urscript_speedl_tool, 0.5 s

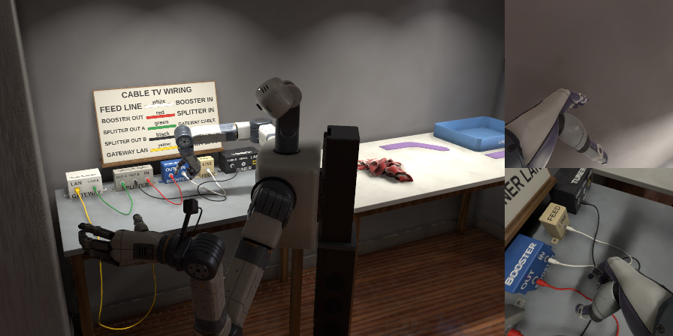R -298 763 1913, -53 83 20, 83 45 34, 36, tips 15 12 125, 15 83 126, 7 44 74, -10 40 66, -22 39 59. L -296 463 885, -63 -1 78, 77 9 63, 96, tips 15 12 123, 21 -106 124, 4 -106 125, -13 -107 122, -28 -104 102. Base. Camera 849, 0 36 93, 100 0 0

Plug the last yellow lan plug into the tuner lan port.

speedl(in_tool([-0.215, -0.133, 0.003, -0.18, 0.11, -0.24]), a=5) # right
rq_move(219) # right
set_thumb([0.000, 0.019, 0.000]) # right
set_index([0.000, -0.024, 0.000]) # right
set_middle([0.000, 0.000, 0.000]) # right
set_ring([0.000, 0.000, 0.000]) # right
set_little([0.000, 0.000, 0.000]) # right
speedl(in_tool([0.000, 0.000, 0.000, 0.00, 0.00, 0.00]), a=5) # left
rq_move(0) # left
set_thumb([0.000, 0.000, 0.000]) # left
set_index([0.000, 0.000, 0.000]) # left
set_middle([0.000, 0.000, 0.000]) # left
set_ring([0.000, 0.000, 0.000]) # left
set_little([0.000, 0.000, 0.000]) # left
set_base([0.000, 0.000, 0.000])
